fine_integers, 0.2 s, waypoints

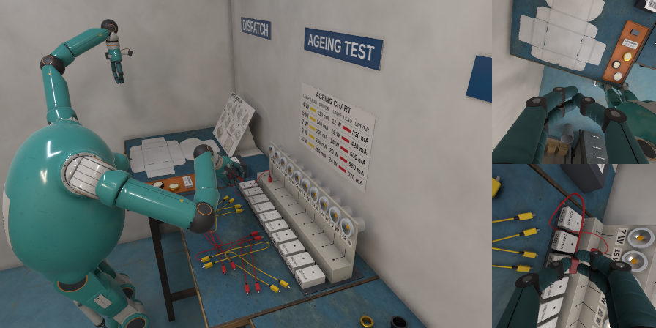R 585 -126 134, 69 14 -71, 69 15 70, 6, tips 0 -12 145, 12 12 146, -12 11 146. L 330 511 467, 0 0 -100, 0 -100 0, 0, tips 0 6 145, 12 -3 146, -12 -3 146. Base. Camera -40 -1202 824, 47 76 -45, 84 -54 -3
58518,-12610,13416,15946,19639,8086,566,0,-1162,14464,1152,1160,14567,-1151,1068,14639,32994,51104,46691,31415,23,25,0,0,577,14475,1151,-299,14644,-1151,-299,14644,0,0,0

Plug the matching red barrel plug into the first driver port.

60647,-10787,13543,18203,16452,10771,0,0,-204,14072,1152,506,14365,-1151,214,14308,33008,51108,46673,31417,21,17,49,0,379,14387,1152,-160,14591,-1152,-160,14591,-2,-10,0
